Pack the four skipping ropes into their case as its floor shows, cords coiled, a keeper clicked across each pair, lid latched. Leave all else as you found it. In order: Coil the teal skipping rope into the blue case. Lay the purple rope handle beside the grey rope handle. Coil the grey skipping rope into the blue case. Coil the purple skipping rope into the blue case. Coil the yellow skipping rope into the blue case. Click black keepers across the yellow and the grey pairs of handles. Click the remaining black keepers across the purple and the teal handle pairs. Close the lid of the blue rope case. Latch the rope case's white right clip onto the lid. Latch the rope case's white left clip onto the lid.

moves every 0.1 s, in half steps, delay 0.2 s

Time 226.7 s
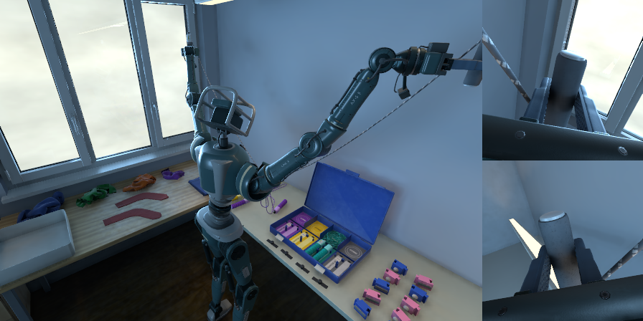C526 R644520399591505459541500591030e561584438 L415519702485504599401500485030e431582611

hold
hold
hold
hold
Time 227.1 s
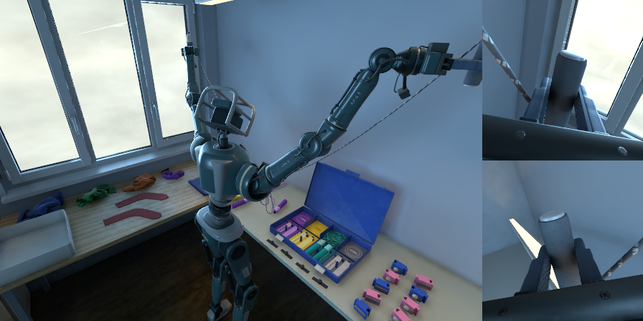C526 R644520399591505459541500591030e561584438 L415519702485504599401500485030e431582611

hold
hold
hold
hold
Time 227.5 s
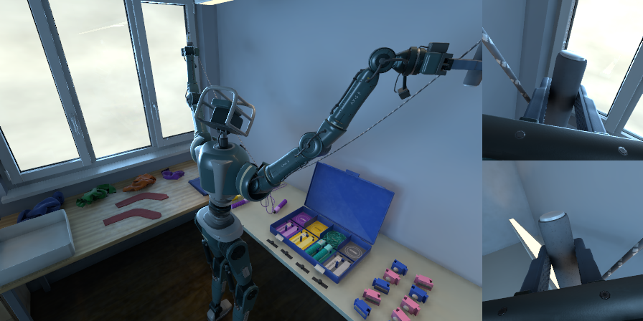C526 R644520399591505459541500591030e561584438 L415519702485504599401500485030e431582611

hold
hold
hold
R493502509 L502502498
R487504518e522526486 L505506493498502500500
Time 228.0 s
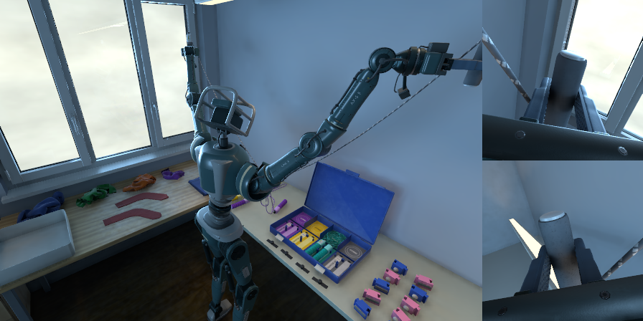C526 R644520399591505459541500591030e561584438 L415519702485504599401500485030e431582611

R482508527500498500500e526530488 L507508491
R477510532500496502500e523530488 L510510488
R471512537500496502500e521528489 L512512484498502500500
R466512542502494502500e521526493 L511514482e489526522
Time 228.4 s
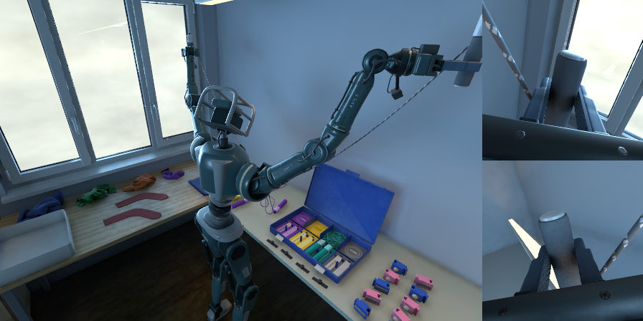C526 R640522405592505460540500592030e566590435 L417521700485505599401500485030e428586614

R463516546503492504500e520524497 L513516480496502499500e495526523
R463518548503492504500 L515516477
R460518553501492504500 L516516475496502499500
R460518553501490504500 L516518475
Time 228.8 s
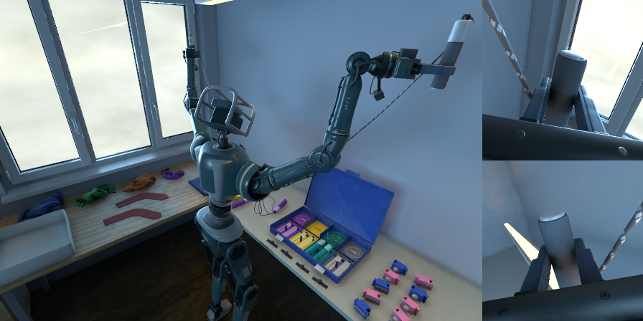C526 R632525415593507465535500594030e570595434 L420524696487507599401500487030e425592619

R458518555501490504500 L518518473496504501500
R458518555501490504500 L520518475496504501500
R458518555503490504500 L522518472496504499500
R458518553503488506500e498500498 L522518472496504499500
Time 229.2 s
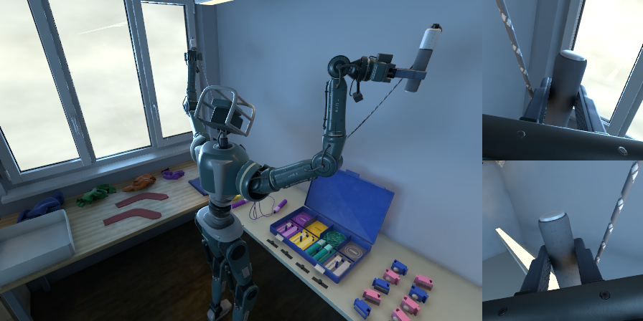C526 R622529426595509471529500596030e572598433 L424528690489510599401500489030e423596621

R459518551501488504500 L520516473
R461518549501488504500 L520516473496504501500
R467516552501486504500 L525516476496506501500
R470514555501484504500e493496497 L531516477496508499500
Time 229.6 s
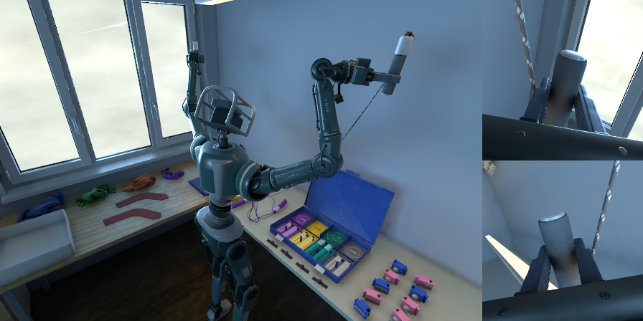C526 R613533438597512480520500598030e572598433 L428532684492512599400500492030e422599623

R477516558501482504500e486496486 L537516480496510499500
R481516560501478504500e488498488 L543516479498512500500
R486516565501476504500e498500498 L552516480498514500500
R490516568500474502500e502502502 L556516485496516501500
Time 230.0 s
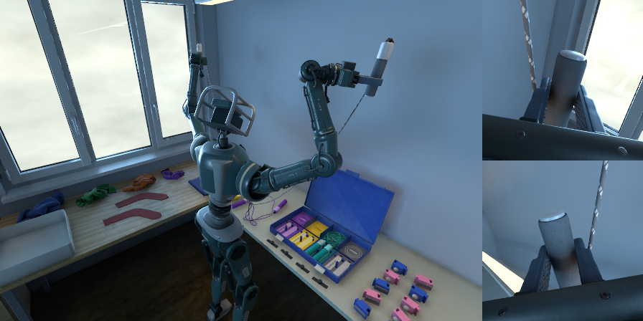C526 R608536450599515493507500600030e571597432 L436535679499514599400500499030e422601624

R495518572498474502500e505502503 L557516487496516499500
R496520567499474504500 L554518486496516501500
R495520561501476504500 L552518486496516501500
R493520560501478504500 L549520488496516501500
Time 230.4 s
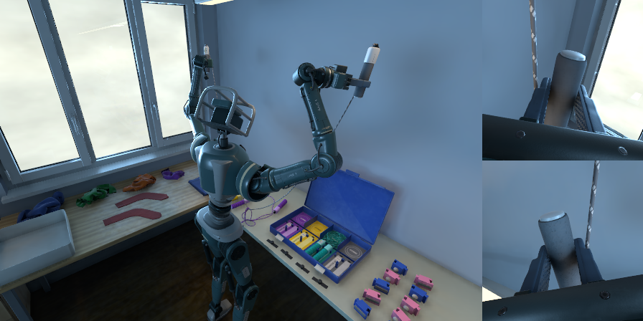C526 R606540465598517511488500599030e572598432 L448539676510517598401500510030e423603625

R495522557499480504500 L547524489496514501500e499508504
R494524556499480504500 L545526491494512501500e499508504
R496528553499480506500 L543528491494514501500e501510506
R498532553499482506500 L545530489494514501500e501512506
